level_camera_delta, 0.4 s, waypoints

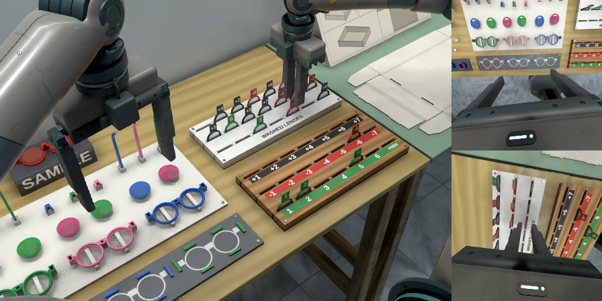R 126 719 904, 1 100 -1, 57 -1 -82, 26. L -164 508 473, 0 100 0, 75 0 66, 128. Base. Camera 771, -3 70 71, 100 5 0

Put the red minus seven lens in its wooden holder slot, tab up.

R500515500501500500500 L500500500500500500500 B500500500
